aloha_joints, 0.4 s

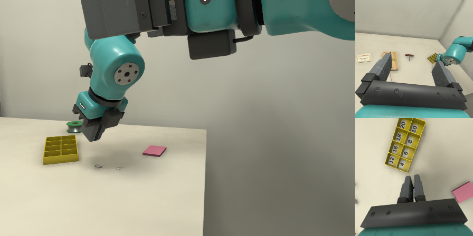R joints -17 58 75 118 -43 79, 744 -11 73, 48 -20 -85, -36 -93 2, 7. L joints -10 8 146 11 -54 157, 507 260 296, 98 -7 -17, -7 -100 4, 94. Camera 374 527 274, 29 -92 -25, -95 -31 3
[-0.167, 0.147, 2.547, 0.191, -0.943, 2.746, 1.00, -0.301, 1.014, 1.313, 2.054, -0.747, 1.379, 0.07]

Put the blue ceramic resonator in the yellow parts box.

[-0.166, 0.147, 2.547, 0.190, -0.943, 2.747, 1.00, -0.271, 1.123, 1.050, 2.115, -0.955, 1.463, 0.00]
